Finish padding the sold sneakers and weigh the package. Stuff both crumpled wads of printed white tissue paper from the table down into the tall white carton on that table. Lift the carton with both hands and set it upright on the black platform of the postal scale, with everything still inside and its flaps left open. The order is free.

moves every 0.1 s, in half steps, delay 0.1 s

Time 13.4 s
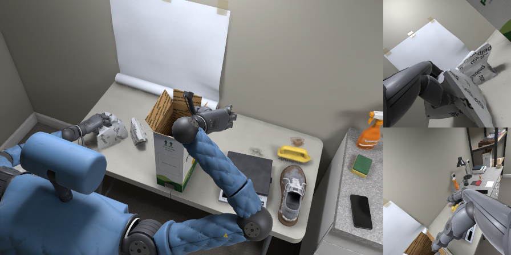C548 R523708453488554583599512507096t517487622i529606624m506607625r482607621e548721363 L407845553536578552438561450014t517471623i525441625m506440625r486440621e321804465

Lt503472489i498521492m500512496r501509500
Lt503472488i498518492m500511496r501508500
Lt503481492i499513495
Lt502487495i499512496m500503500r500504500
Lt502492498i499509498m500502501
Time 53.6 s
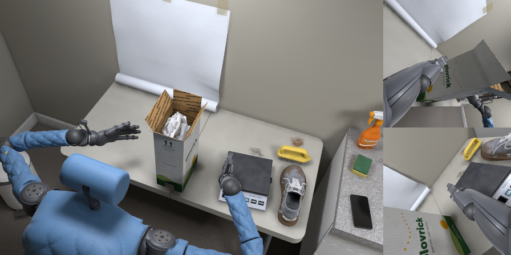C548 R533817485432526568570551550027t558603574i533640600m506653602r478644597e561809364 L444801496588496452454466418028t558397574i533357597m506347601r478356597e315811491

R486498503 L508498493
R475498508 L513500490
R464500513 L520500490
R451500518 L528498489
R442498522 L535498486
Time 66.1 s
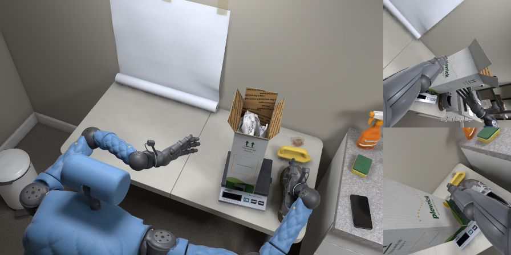C548 R591799463425525561564552556028t558603574i533642597m506653601r478645597e562810368 L514783464596499472473465410028t558397574i533357596m506346601r478356597e405801498

hold
Lm500500499
Lm500499498
hold
Lm500499498
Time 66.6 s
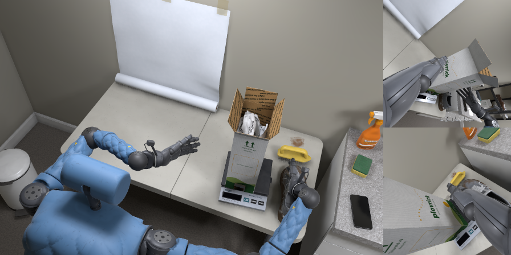C548 R592799463425525561564552556028t558603574i533642597m506653601r478645596e562810368 L514783464596499472473465410027t558397574i533357596m506348603r478356597e405801498

hold
hold
hold
hold
hold
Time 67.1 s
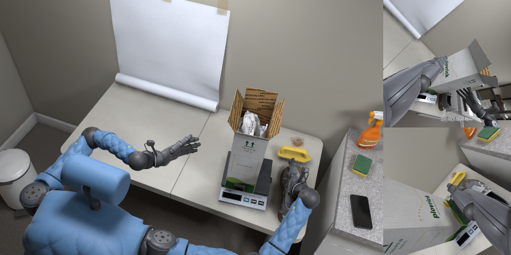C548 R592799463425525561564552556028t558603574i533642597m506653601r478645596e562810368 L514783464596499472473465410027t558397574i533357596m506350605r478356597e405801498

hold
hold
hold
hold
hold
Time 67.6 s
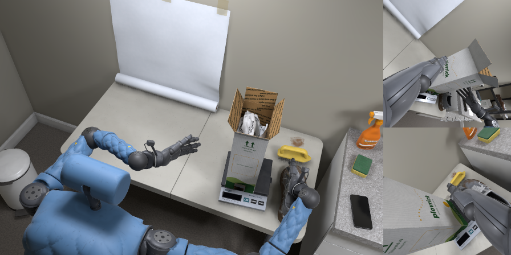C548 R592799463425525561564552556028t558603574i533642597m506653601r478645596e562810368 L514783464596499472473465410027t558397574i533357596m506350605r478356597e405801498

done
